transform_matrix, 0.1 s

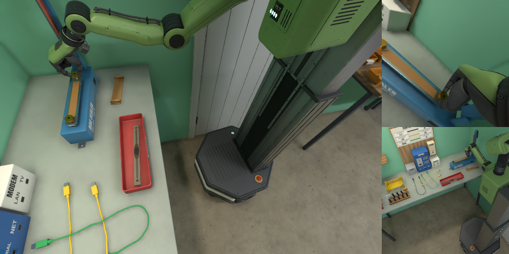R 709 -284 938, -1 -16 -99, 100 -8 0, 10, tips 15 28 124, 15 62 125, 7 45 63, -10 43 56. Base. Camera 506 366 1419, -22 -50 -84, -94 35 4
matrix: 0.081 0.997 -0.013 0.709 0.983 -0.082 -0.162 -0.284 -0.162 0.001 -0.987 0.938; gripper: 0.010; thumb: 0.015 0.028 0.124; index: 0.015 0.062 0.125; middle: 0.007 0.045 0.063; ring: -0.010 0.043 0.056
base: 0.000 0.000 0.000

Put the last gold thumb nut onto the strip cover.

matrix: 0.081 0.997 -0.013 0.709 0.984 -0.082 -0.160 -0.284 -0.161 0.001 -0.987 0.935; gripper: 0.000; thumb: 0.017 0.042 0.120; index: 0.017 0.048 0.121; ring: -0.010 0.044 0.056
